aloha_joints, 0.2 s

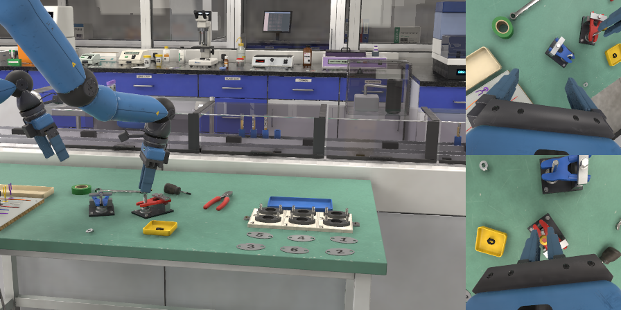R joints -11 32 47 10 -87 37, 563 -85 83, -17 15 -97, 47 88 6, 19. L joints -15 -16 121 2 -82 -171, 405 121 169, 37 -14 -92, -12 -99 10, 94. Torso joints 761. Camera -504 -1473 572, 70 68 -22, 70 -71 1
[-0.258, -0.281, 2.120, 0.039, -1.439, -2.986, 1.00, -0.184, 0.562, 0.817, 0.181, -1.519, 0.643, 0.20, 0.761]

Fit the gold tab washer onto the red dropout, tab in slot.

[-0.258, -0.280, 2.118, 0.039, -1.439, -2.986, 1.00, -0.192, 0.541, 0.842, 0.191, -1.526, 0.659, 0.11, 0.761]
